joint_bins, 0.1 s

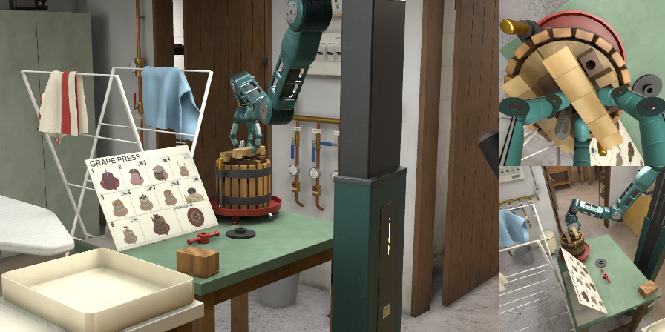R joints 30 28 85 -24 -81 -145, 489 -291 251, -1 0 -100, -36 93 1, 33, tips 0 -23 152, 25 14 152, -20 12 151. Torso joints 843. Base. Camera -900 1703 621, 56 -81 -18, -82 -57 0

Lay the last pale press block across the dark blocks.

127 131 122 127 127 126 31 128 128 128 128 128 128 128 129 128 128 128 128 128
